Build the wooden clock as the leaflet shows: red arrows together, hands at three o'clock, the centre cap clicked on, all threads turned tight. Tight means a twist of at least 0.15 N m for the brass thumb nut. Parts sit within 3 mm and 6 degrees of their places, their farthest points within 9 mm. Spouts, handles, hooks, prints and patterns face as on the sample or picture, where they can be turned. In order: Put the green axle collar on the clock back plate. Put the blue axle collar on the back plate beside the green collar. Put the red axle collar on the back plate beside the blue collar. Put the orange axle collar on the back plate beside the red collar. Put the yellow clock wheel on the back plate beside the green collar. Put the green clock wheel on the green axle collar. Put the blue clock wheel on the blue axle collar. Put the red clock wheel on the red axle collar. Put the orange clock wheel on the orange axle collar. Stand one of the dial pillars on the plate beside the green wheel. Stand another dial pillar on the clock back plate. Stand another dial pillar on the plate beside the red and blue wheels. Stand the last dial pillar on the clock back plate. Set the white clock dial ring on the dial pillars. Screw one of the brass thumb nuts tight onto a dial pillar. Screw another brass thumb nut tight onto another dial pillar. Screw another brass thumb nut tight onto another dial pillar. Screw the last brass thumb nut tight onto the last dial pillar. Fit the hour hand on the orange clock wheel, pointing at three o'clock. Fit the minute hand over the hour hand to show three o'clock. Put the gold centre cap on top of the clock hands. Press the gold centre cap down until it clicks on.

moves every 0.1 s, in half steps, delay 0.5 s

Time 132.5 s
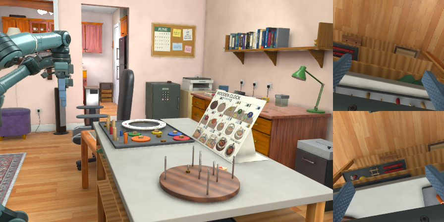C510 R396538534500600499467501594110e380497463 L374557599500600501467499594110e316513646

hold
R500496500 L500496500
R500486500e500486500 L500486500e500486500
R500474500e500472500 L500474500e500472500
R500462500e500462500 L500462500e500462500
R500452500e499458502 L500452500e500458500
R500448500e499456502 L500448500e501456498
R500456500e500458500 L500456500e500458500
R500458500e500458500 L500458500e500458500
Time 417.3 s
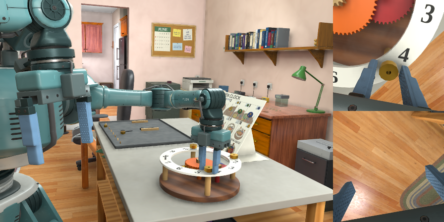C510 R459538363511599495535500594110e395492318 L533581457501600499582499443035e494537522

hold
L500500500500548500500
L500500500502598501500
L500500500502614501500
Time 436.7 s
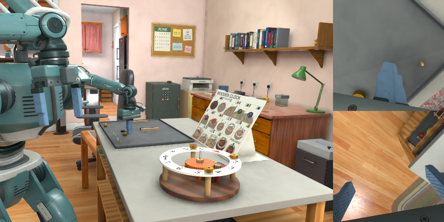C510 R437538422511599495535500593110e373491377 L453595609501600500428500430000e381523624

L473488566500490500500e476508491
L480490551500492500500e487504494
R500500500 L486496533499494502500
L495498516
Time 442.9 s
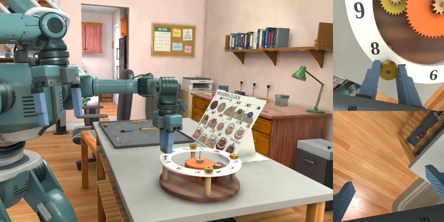C510 R437538422511599495535500593110e373491377 L500575483501600500556499417025e479528556

L500510500
L500512500
L500512500
L500500500
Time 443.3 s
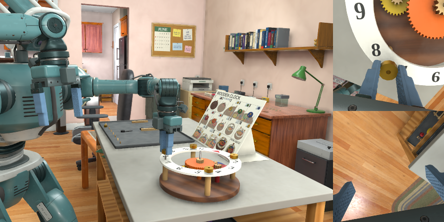C510 R437538422511599495536500593110e373491377 L500577484500600500556500417025e479529557

hold
hold
hold
hold
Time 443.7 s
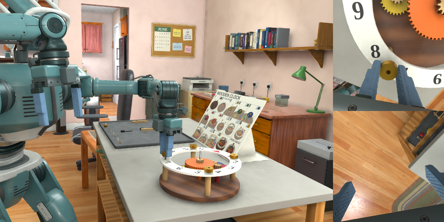C510 R437538422511599495536500593110e373491377 L500579484500600499556499417025e479529557

hold
L502494501
L502488501
hold
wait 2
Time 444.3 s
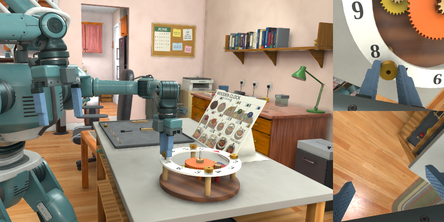C510 R437538422511599495536500593110e373491377 L500579484500600499556499417025e479530557

L498500499
L497502497501500498500
L497506497
L498508499
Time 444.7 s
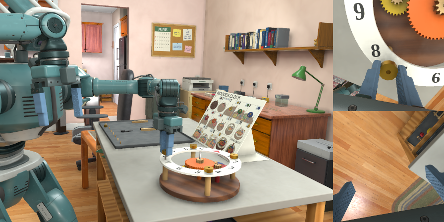C510 R437538422511599495536500593110e373491377 L500577484500600499556499417025e479529557

L500510500
L500512500
L500512500
L500510500
L500506500
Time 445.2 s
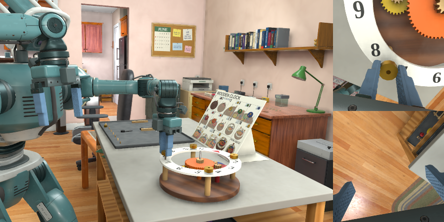C510 R437538422511599495536500593110e373491377 L499578484501600500556499417025e480529556

L500500500
hold
hold
hold
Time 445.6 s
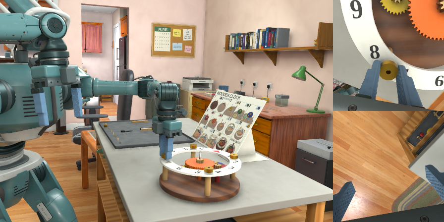C510 R437538422511599495536500593110e373491377 L499580484501600500556500417025e480530556

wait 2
L500500500500548500500
L500500500500596500500
L500500500500610500500
L500500500500612500500
L498500499500614500500
L498500499500614500500
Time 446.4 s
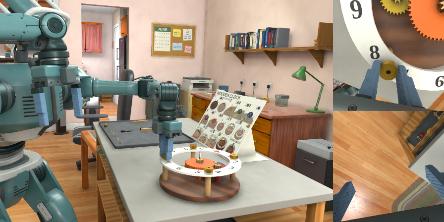C510 R437538422511599495536500593110e373491377 L499580484501600500552500415025e480530556

L498500499500614500500
L498500499500612500500
L498500499502612501500
L498500499502612501500
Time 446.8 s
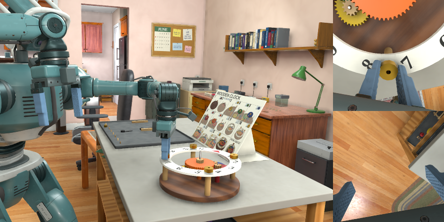C510 R437538422511599495536500593110e373491377 L499580484501600500472500404025e480530556

L498500499500614500500
L498500499500612500500
L498500499500612500500
L498500499500612500500
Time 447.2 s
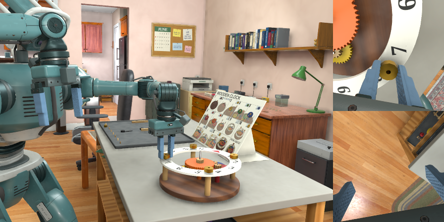C510 R437538422511599495536500593110e373491377 L499580484501600500409501459025e480531556

L498500499500612500500
L498500499500612500500
L498500499502614501500
L498500499500614500500
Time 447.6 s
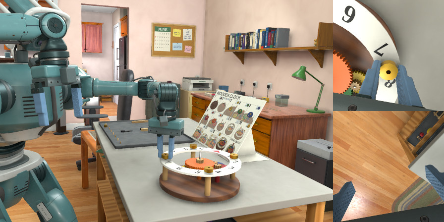C510 R437538422511599495536500593110e373491377 L499580484501600500409501542025e480531556

L498500499500614500500
L498500499502612501500
L498500499500612500500
L498500499500606500510e502494501
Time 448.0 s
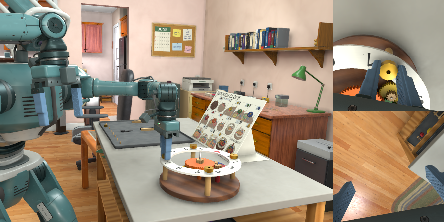C510 R437538422511599495536500593110e373491377 L499580484501600500471501596025e480531556

L498500499502566501500
hold
L502500501500502500500
L502500501500492500500
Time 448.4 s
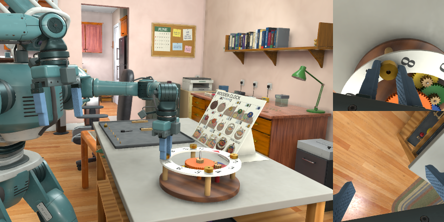C510 R437538422511599495536500593110e373491377 L499581484501600499554500584025e480531556

L502500501500452500500
L500500500500410500500
L500500500500392500500
L500500500500388500500
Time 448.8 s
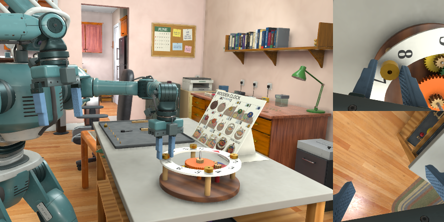C510 R437538422511599495536500593110e373491377 L499581483501600500583500556035e480530556

L500500500500386500500
L500500500500386500500
L500500500500388500500
L500500500500388500500
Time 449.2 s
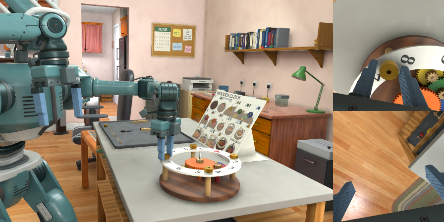C510 R437538422511599495536500593110e373491377 L499581483501600500550500587035e480531556

L500500500500388500500e501496498
L500500500500386500500
L500500500500388500500
L500500500500388500500
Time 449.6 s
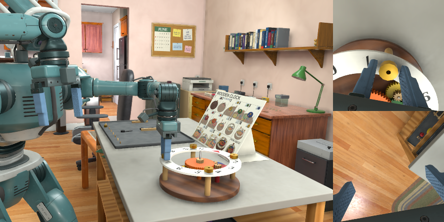C510 R437538422511599495536500593110e373491377 L499581484501600500466500594035e480531556

L500500500501388498500
L500500500501388498500
L500500500500388500500
L500500500500386500500e500496503
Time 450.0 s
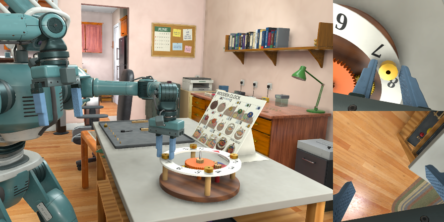C510 R437538422511599495536500593110e373491377 L499581483500600500407501536035e480531556

L500500500500388500500
L500500500500388500500
L500500500500386500500
L500500500500388500500
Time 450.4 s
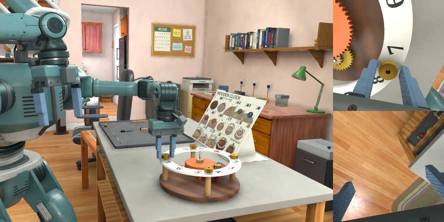C510 R437538422511599495536500593110e373491377 L499581483501600500412501453035e480531556

L500500500500388500500
L500500500501396498465
L500500500501436498500
L500500500500478500500
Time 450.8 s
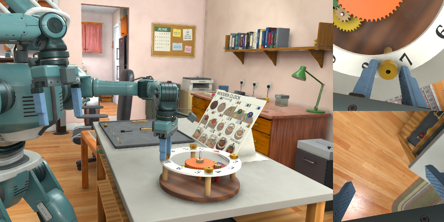C510 R437538422511599495536500593110e373491377 L499581483500600500477500403035e480531556

L500500500
hold
hold
L500500500500548500500
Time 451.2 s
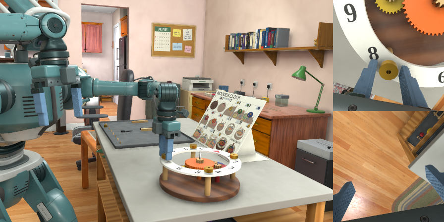C510 R437538422511599495536500593110e373491377 L499581484501600500553500415031e480531556

L500500500500596500500
L500500500500610500500
L500500500500612500500
L500500500500614500500
L500500500500614500500e502494501
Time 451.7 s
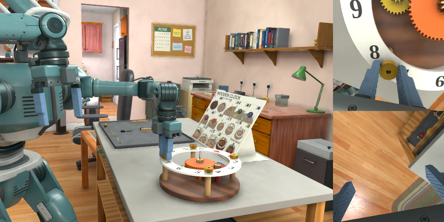C510 R437538422511599495536500593110e373491377 L499581483501600500556500417026e480531556

L500500500500612500500
L500500500500612500500
L498500499500612500500
L498500499500614500500
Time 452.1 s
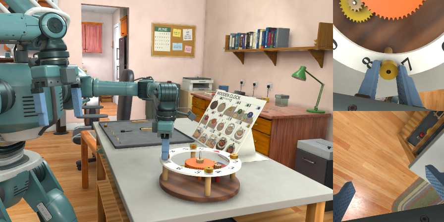C510 R437538422511599495536500593110e373491377 L499581484501600500482500402026e480531556

L498500499500614500500
L498500499500612500500
L498500499500612500500
L498500499500614500500
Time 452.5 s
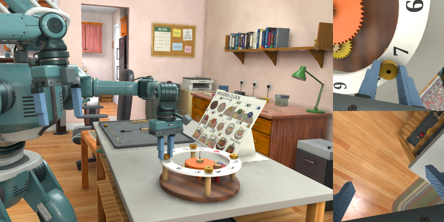C510 R437538422511599495536500593110e373491377 L499581484501600500414501449026e479531556

L498500499500614500500
L498500499500612500500
L498500499500612500500
L498500499502614501500
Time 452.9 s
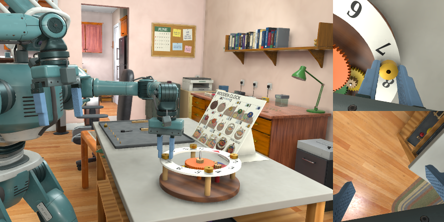C510 R437538422511599495536500593110e373491377 L499581484501600499405501532026e480531557

L498500499502614501500
L498500499500614500500
L498500499500614500500
L498502499500606500500e502494501
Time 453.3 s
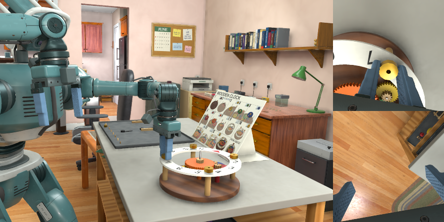C510 R437538422511599495536500593110e373491377 L500581484501600499461501592026e480531556

L498500499500564500500
L498500499500522500500
hold
hold
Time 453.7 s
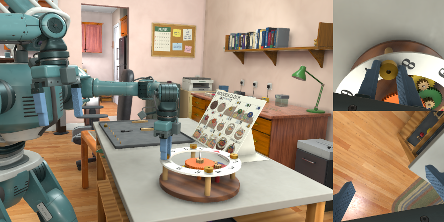C510 R437538422511599495536500593110e373491377 L500581483501600500545500589026e480531556

L498500499500500500510
L497500500500500500509
hold
L502502501
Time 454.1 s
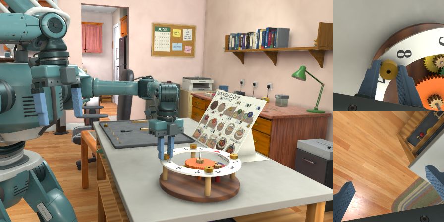C510 R437538422511599495536500593110e373491377 L499581483501600500583500556026e480530556

L502502501500490500500
L500500500500450500500
L500500500500408500500
L500500500500390500500
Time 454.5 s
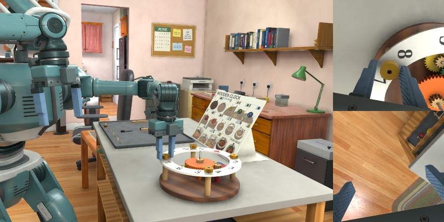C510 R437538422511599495536500593110e373491377 L499581483501600500583500556035e480530556

L500500500500386500500
L500500500500384500500
L500500500500384500500
L500500500500386500500
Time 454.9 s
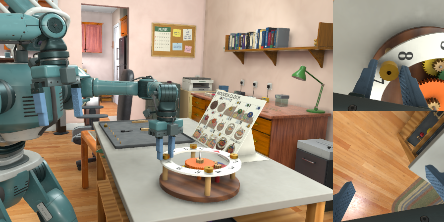C510 R437538422511599495536500593110e373491377 L499581483501600500573500568035e479530556

L500500500500386500500
L500500500500386500500e502494501
L500500500500386500500
L500498500500386500500
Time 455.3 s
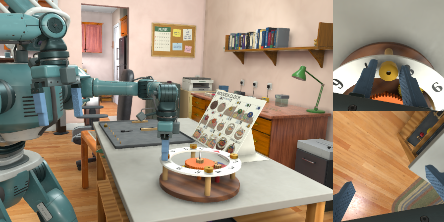C510 R437538422511599495536500593110e373491377 L499581483501600500507500600035e480531556

L500500500500384500500
L500500500500386500500
L500500500500384500500
L500500500500384500500
